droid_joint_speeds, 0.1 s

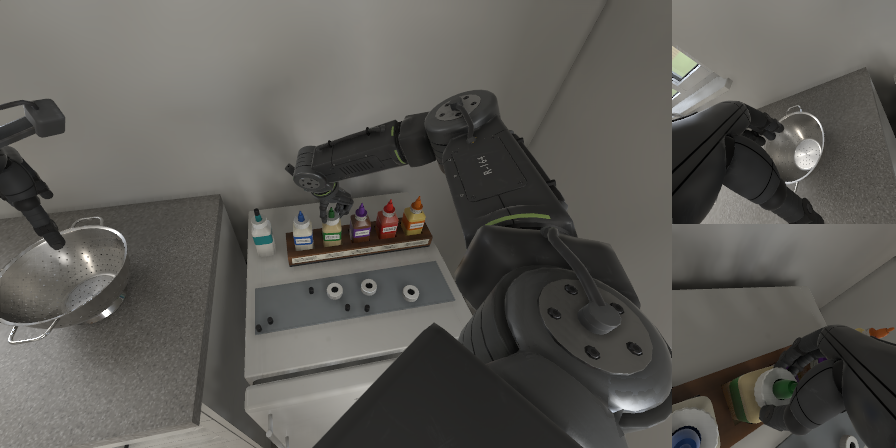R joints 91 54 -120 84 70 -75 128, 527 -409 134, 1 19 -98, 0 -98 -19, 33, tips 12 16 104, 20 62 105, 6 63 105, -8 35 48, -18 35 43. L joints 135 23 -116 107 -89 66 -98, 510 31 448, 0 0 -100, -100 0 0, 81, tips 13 10 103, 18 -89 104, 3 -90 105, -11 -90 102, -24 -88 86. Torso joints 870. Base. Head -42 47. Camera 114 -55 690, 51 -45 -73, -67 -75 0

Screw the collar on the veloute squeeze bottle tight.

[0.16, -0.21, -0.34, -0.25, 0.51, -0.02, 0.46, 0.78, 0.000, 0.000, 0.000, 0.000, 0.000, 0.000, 0.000, 0.000, 0.000, 0.000, 0.000, 0.000, 0.000, 0.000, 0.000, 0.01, -0.01, 0.01, 0.01, 0.01, 0.01, 0.01, 0.00, 0.000, 0.000, 0.000, 0.000, 0.000, 0.000, 0.000, 0.000, 0.000, 0.000, 0.000, 0.000, 0.000, 0.000, 0.000, -0.002, 0.000, 0.000, 0.00, 0.00, 0.00]
